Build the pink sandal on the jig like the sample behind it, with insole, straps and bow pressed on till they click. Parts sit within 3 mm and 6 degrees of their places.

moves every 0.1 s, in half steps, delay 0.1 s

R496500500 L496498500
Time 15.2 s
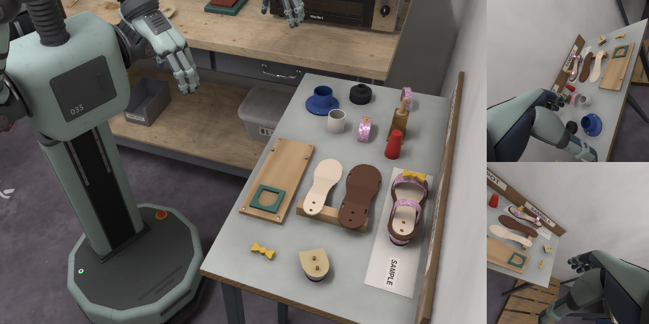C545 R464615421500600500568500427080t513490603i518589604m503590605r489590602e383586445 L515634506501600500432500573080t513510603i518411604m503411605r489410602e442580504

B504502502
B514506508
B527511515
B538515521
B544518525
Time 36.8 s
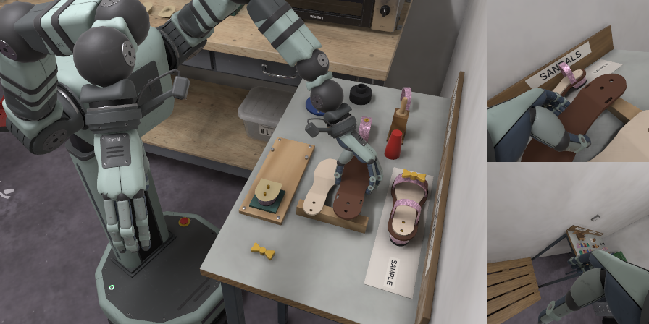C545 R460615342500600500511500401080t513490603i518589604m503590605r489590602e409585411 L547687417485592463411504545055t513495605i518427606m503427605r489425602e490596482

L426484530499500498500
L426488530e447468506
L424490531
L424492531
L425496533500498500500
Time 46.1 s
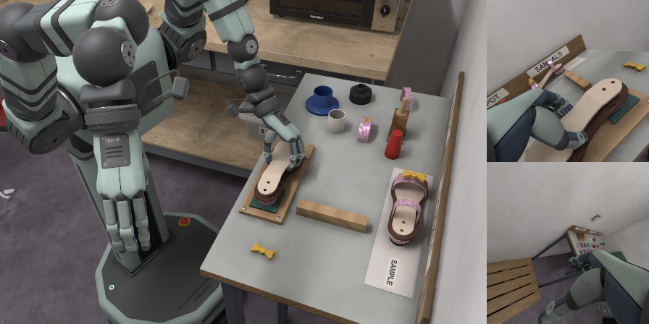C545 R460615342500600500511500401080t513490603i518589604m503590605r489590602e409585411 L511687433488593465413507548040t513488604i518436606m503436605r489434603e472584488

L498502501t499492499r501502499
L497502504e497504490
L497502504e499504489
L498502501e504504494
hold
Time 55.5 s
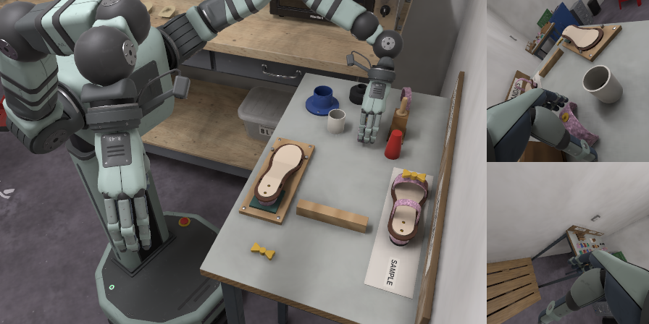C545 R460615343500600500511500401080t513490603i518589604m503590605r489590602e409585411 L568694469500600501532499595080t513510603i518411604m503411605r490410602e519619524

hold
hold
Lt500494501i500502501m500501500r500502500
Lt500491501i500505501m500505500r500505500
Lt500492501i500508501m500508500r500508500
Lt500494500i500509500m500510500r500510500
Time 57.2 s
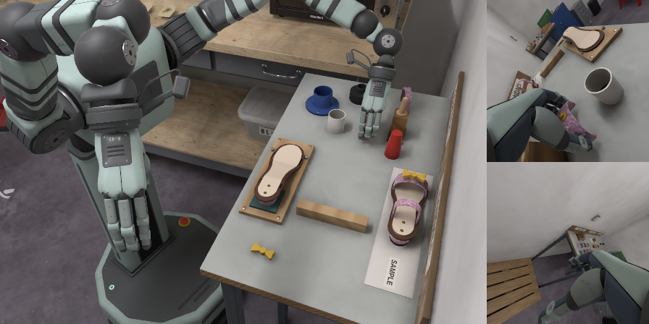C545 R460615343499600500511500401080t513490603i518589604m503590605r489590602e409585411 L568688468500600501531499595065t513498605i518421606m503420605r490426602e516614525

L449428479500462500500e457442535
L435446472502450499500e452446542
L427466470502444499500e452454538
L428482467500442500500
L427492465500442500500
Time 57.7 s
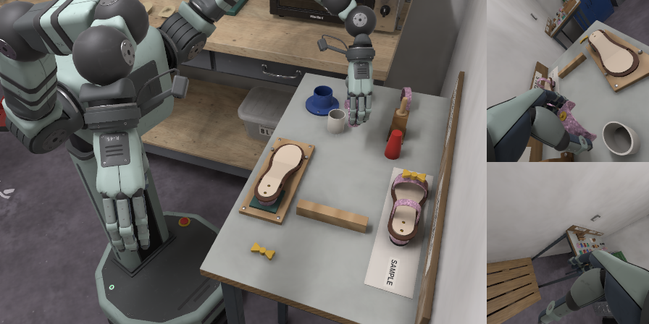C545 R460615343500600500511500401080t513490603i518589604m503590605r489590602e409585411 L553674462500600501490499600065t513498605i518421606m503420605r490426602e504601535

L428500467500442500500
L428506467500442500500
L426510468500442500500
L427516470500442500500
L428520469500440500500
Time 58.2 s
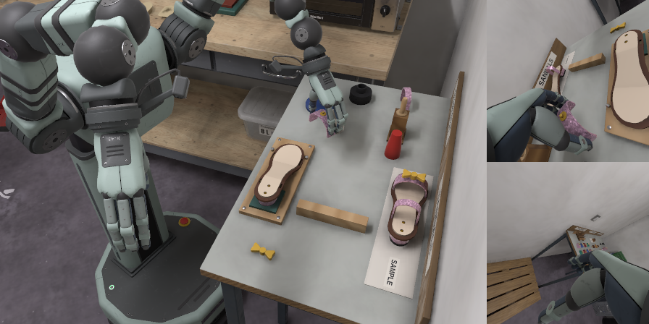C545 R460615343499600500511500401080t513490603i518589604m503590605r489590602e410585411 L534675453500600500441500581065t513498605i518421606m503420605r490426602e494590528

L430522468500442500500
L434524470499446498500
L443524475497452499500
L457524481497462499500
L476526492498478501500
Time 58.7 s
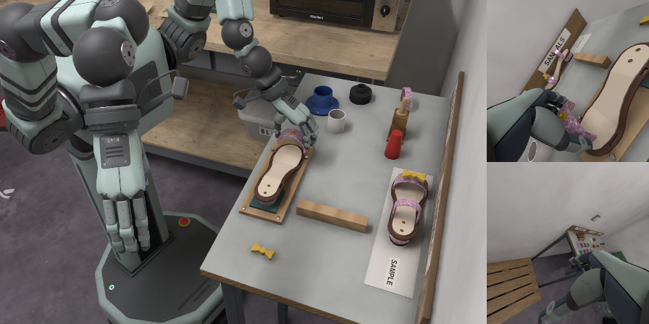C545 R460615342500600500511500401080t513490603i518589604m503590605r489590602e410585411 L517682444501600499410501544065t513498605i518421606m503420605r490426602e481584501

L492526497
L498516501
hold
L499500503500500500500
hold
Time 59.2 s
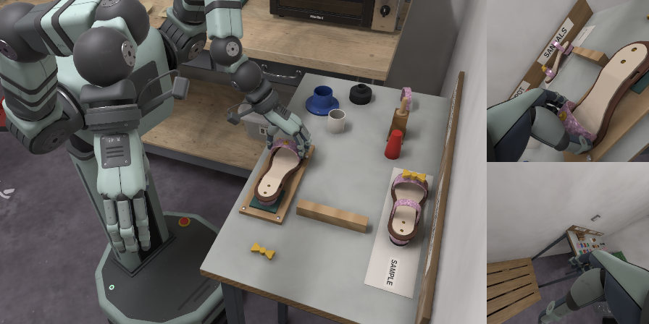C545 R460615342500600500511500401080t513490603i518589604m503590605r489590602e409585411 L515686444500600499408501539065t513498605i518421606m503420605r490426602e482585497

hold
L501502502498500501500
L502506504
L502510504498500501500
L500510504
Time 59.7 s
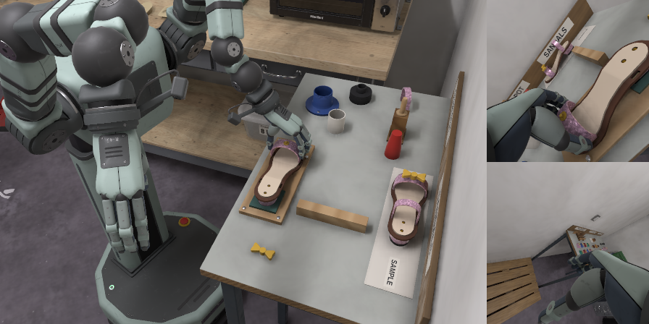C545 R460615342500600500511500401080t513490603i518589604m503590605r489590602e409585411 L516688444500600498408501539065t513498605i518421606m503420605r490426602e483586497

L499506503
L498504501
L498504501
L496502502
L497502504
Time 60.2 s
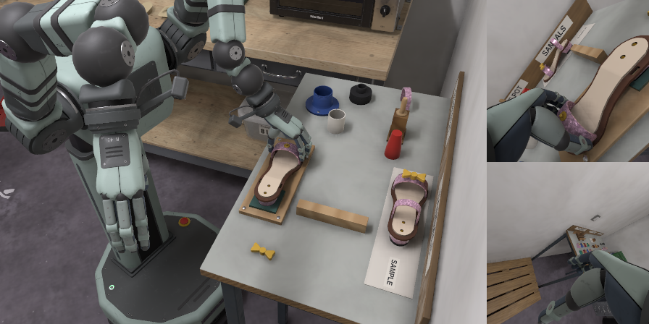C545 R460615342500600500511500401080t513490603i518589604m503590605r489590602e409585411 L516689444500600498408501539065t513498605i518421606m503420605r490426602e484586496

L499504503
hold
L500500500
hold
hold
hold
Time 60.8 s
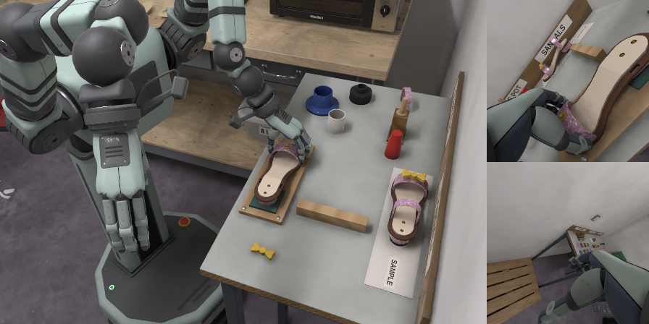C545 R460615342500600500511500401080t513490603i518589604m503590605r489590602e409585411 L516690444500600498408501539065t513498605i518421606m503420605r490426602e484586495

hold
L499500503
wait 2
L499502503t500479499i499513500m501508500
L500502504t501463494i499523499m501513499
L500504504t503450486i499531497m501517498
L499508503t503450486m500517498
L499514503t504450485i499532496m500518498
L501518502
L502524504
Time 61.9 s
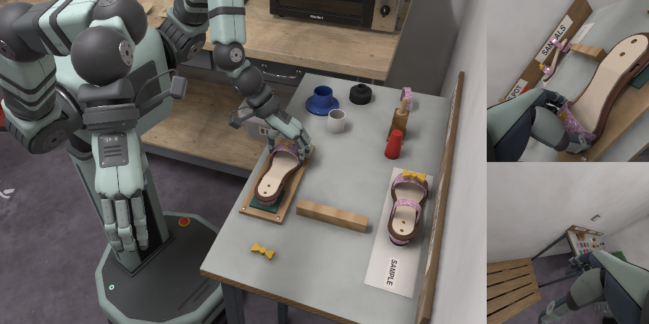C545 R459615342500600500511500401080t513490603i518589604m503590605r489590602e410585411 L516690444500600497408502539063t512497605i518421606m504421605r490426602e485587495

L500528504t505449485i499531497m500516498
L500530504
L500532504
L500532504
hold
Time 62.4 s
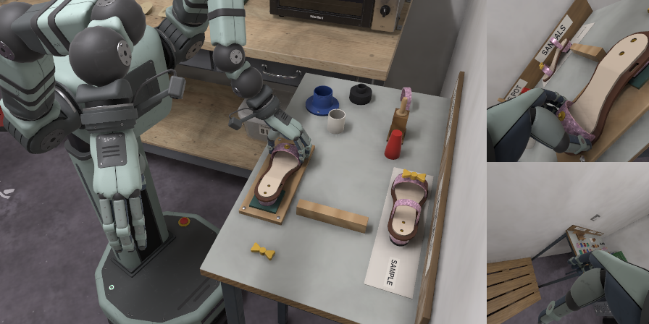C545 R459615342500600500511500401080t513490603i518589604m503590605r489590602e410585410 L516691444501600497408502539064t512498605i517422605m504421605r490426602e485587494

hold
L500522504t502472497i500516500m500508500e514510493
L500512504t501500500i500500501m500500501e511506499
L500506504t500501500i500500501m500500501r500499500e503500501
L500500504i500499500m500499500e498498501
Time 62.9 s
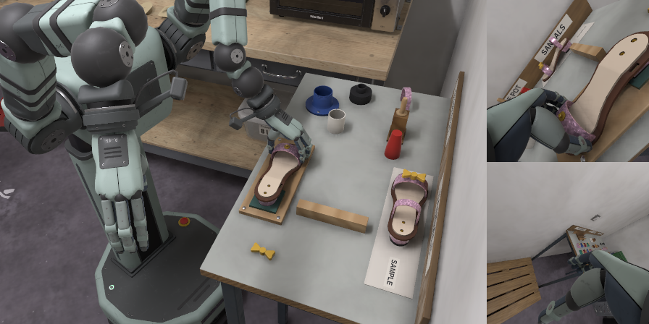C545 R460616342500600500511500401080t513490603i518589604m503590605r489590602e410585411 L516691444500600498408501539068t512501604i518420606m503420605r490426602e486588495

L497496504t500499500r500498500e498496501
Lt500499500i500499499m500499499r500498500e500498500
Lt500503500i500495500m500495500r500494500
Lt500509499i500491499m500493500r500490500
Lt500507499i500494499
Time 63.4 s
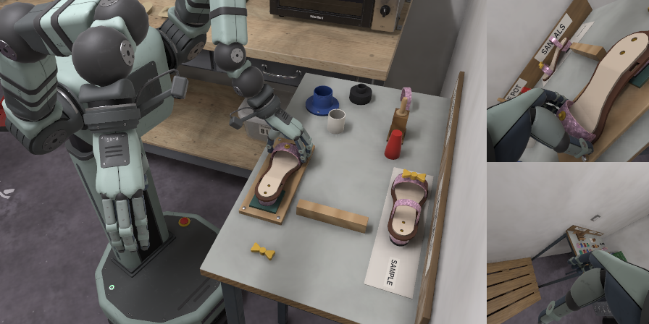C545 R460615342500600500511500401080t513490603i518589604m503590605r489590602e410585411 L516691444500600498408501539078t512505604i518413605m503415605r490418602e485587496

Lt500503500i500499500m500498500
L498496501t500495501i500502501m500503500r500502500
L498478501t500492501i500505501m500506500r500504500
L500456504500502500500r500505500
L512434510500508500500i500503500m500506500r500504500
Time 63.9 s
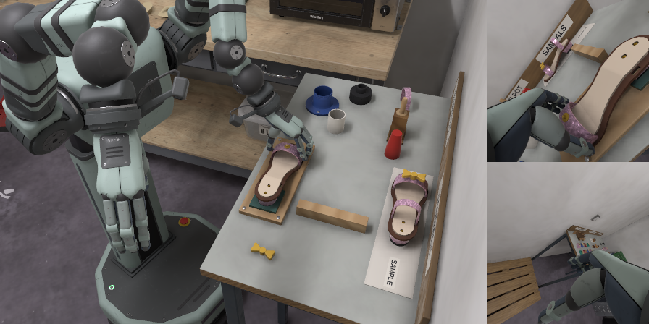C545 R460615342500600500511500401080t513490603i518589604m503590605r489590602e410585411 L516686444500600498408501539071t512501605i518418606m503417605r490418602e484585499

L528422520502514499500i500499499
L552428532504524498500
L572444545505534497500i500497498
L583458550507538496500i500497498
L589468554508542494500t500499500i500494498
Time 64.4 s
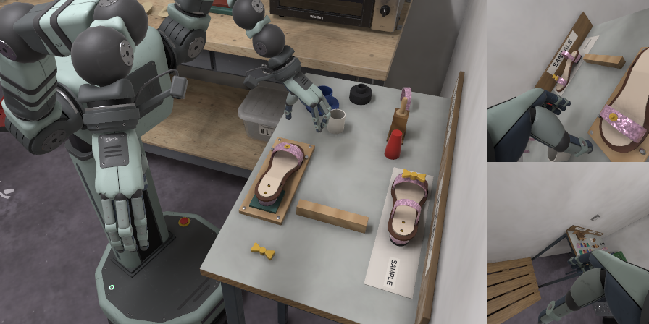C545 R460615342500600500511500401080t513490603i518589604m503590605r489590602e410585411 L531669454502600502420500560066t512500604i517421607m503421605r490421602e487585524

L590476555508544494500t501489500i500498499m500503500
L589482556507544492500t501500500i500493498m500500501
L588486555504544491500t500502500i500497498m500499500
L588490555504544491500
L590496555504542491500
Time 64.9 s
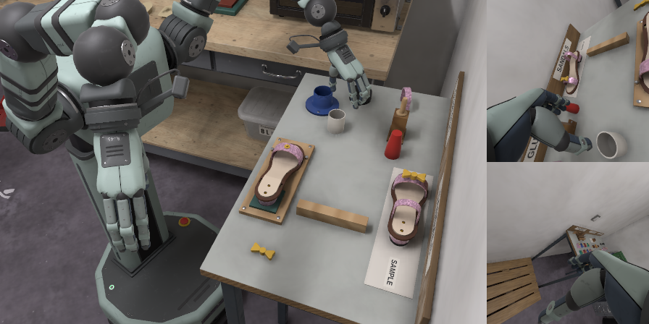C545 R460615343500600500511500401080t513490603i518589604m503590605r489590602e410585411 L557665469510599505450501586065t513499605i517420607m503421605r490421602e495594539

L590502555504542491500t500501500
L591506557504544489500i501497498
L589510556504542489500t500498500i501495499m500501500
L589516556501542488500t501482500i500502500m500506500
L585522554499540489500t502467496i499512501m500510499
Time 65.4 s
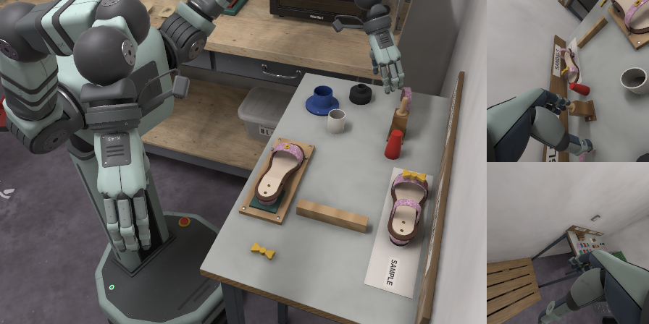C545 R460615343500600500511500401080t513490603i518589604m503590605r489590602e410585411 L582668484520598503487500599061t513495605i518419607m503423605r490421602e507605537

L578532548500536491500t500505499i500495498m500498500
L563538540500530491500t499517500i500493498
L538538528499520494500i501496498
L519532515m500498500
L504516504499502498500
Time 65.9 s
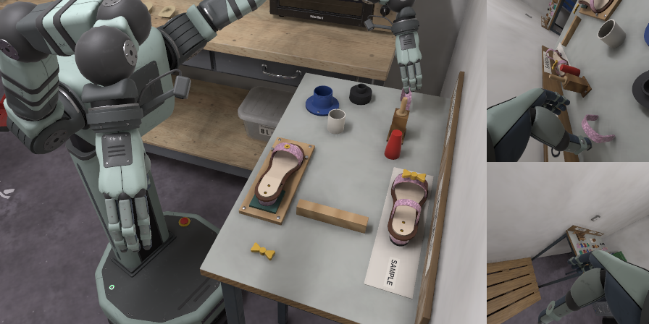C545 R460615343499600500511500401080t513490603i518589604m503590605r489590602e409585411 L597678494525597497510500599065t512499605i518421605m503421605r490421602e518622533

hold
hold
L496498500
L497502499
L501516502501500497500
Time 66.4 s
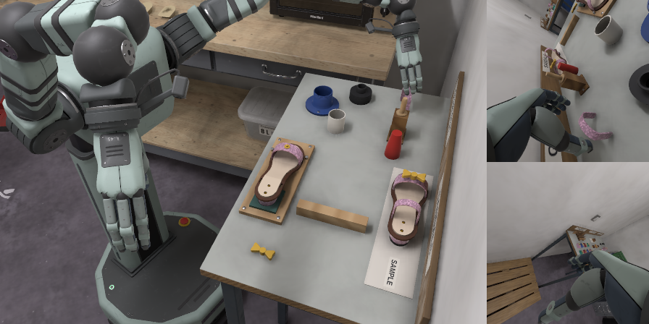C545 R460615343500600500511500401080t513490603i518589604m503590605r489590602e409585411 L597679494526597497510500599066t512500605i518421605m503421605r490421602e519623533

L505532502
L504548503501500497500
L501554502
L498546501
L496534500
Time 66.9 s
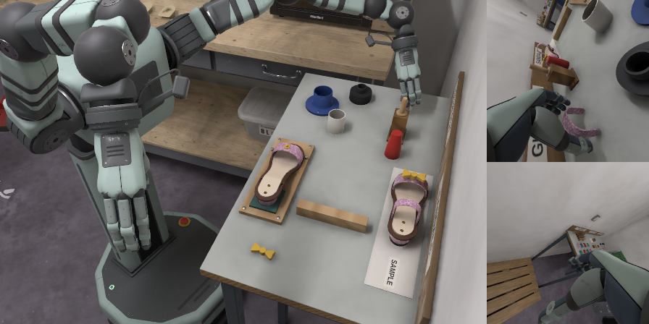C545 R460615343499600500511500401080t513490603i518589604m503590605r489590602e409585411 L599691494527596498511500599066t512500605i518421605m503421605r490421602e521629532

L496516500
hold
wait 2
L496498500
L493498499
hold
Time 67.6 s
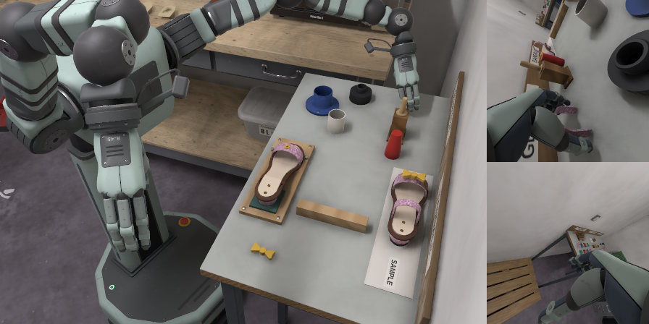C545 R460615343500600500511500401080t513490603i518589604m503590605r489590602e409585411 L599693494527596498511500599066t512500605i518421605m503421605r490421602e521630533

hold
L496496500
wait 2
Lt500497500i500504500m500504500r500503500
Lt500494500i500507500m500507500r500507500
Lt500491500i500510500m500510500r500509500
